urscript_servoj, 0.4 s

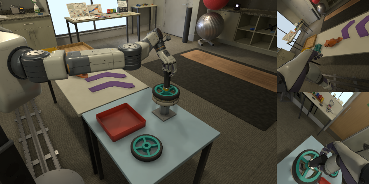R joints 89 51 -88 55 55 -106 112, 593 -577 307, 1 0 -100, -39 -92 0, 33, tips 15 22 125, 24 71 126, 6 69 125, -10 40 66, -22 40 59. L joints -19 70 52 120 78 -91 14, 405 477 397, 0 0 -100, -100 0 0, 96, tips 15 12 123, 21 -106 124, 4 -106 125, -13 -107 122, -28 -104 102. Torso joints 740. Base. Camera -328 -791 765, 77 34 -54, 40 -92 0
servoj([1.5548, 0.8968, -1.5330, 0.9684, 0.9579, -1.8548, 1.9567]) # right
rq_move(167) # right
set_thumb([0.015, 0.022, 0.125]) # right
set_index([0.024, 0.071, 0.126]) # right
set_middle([0.006, 0.069, 0.125]) # right
set_ring([-0.010, 0.040, 0.066]) # right
set_little([-0.022, 0.040, 0.059]) # right
servoj([-0.3247, 1.2211, 0.9082, 2.0999, 1.3564, -1.5918, 0.2419]) # left
rq_move(0) # left
set_thumb([0.015, 0.012, 0.123]) # left
set_index([0.021, -0.106, 0.124]) # left
set_middle([0.004, -0.106, 0.125]) # left
set_ring([-0.013, -0.107, 0.122]) # left
set_little([-0.028, -0.104, 0.102]) # left
set_torso([0.740])
set_base([0.000, 0.000, 0.0000])

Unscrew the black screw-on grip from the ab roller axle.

servoj([1.5702, 0.9323, -1.5660, 1.0363, 0.9664, -1.8152, 1.9106]) # right
rq_move(222) # right
set_thumb([0.017, 0.049, 0.117]) # right
set_index([0.022, 0.057, 0.122]) # right
set_middle([0.006, 0.056, 0.121]) # right
set_ring([-0.010, 0.040, 0.064]) # right
set_little([-0.021, 0.040, 0.056]) # right
servoj([-0.3249, 1.2184, 0.9091, 2.0995, 1.3564, -1.5919, 0.2401]) # left
set_base([0.000, 0.000, -0.0003])
